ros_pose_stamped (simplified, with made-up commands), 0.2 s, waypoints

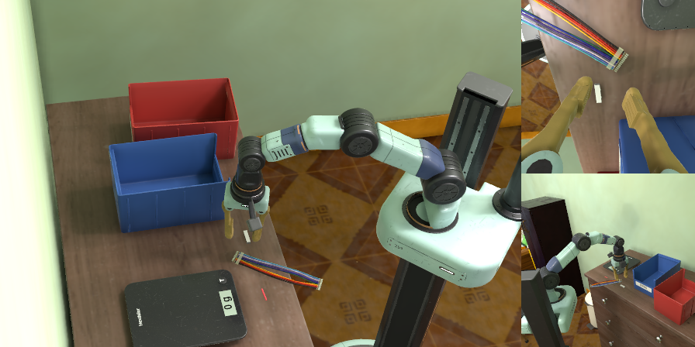R 278 -317 1003, 1 0 -100, 45 -89 1, 40. Camera 1314 228 2385, -62 -31 -72, -51 85 7
pose: {position: {x: 0.2779, y: -0.3168, z: 1.0031}, orientation: {x: 0.973, y: 0.230, z: 0.006, w: 0.003}}
gripper: {position: 0.0395}

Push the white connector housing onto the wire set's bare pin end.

pose: {position: {x: 0.2692, y: -0.3170, z: 1.0023}, orientation: {x: 0.999, y: 0.049, z: 0.023, w: 0.008}}
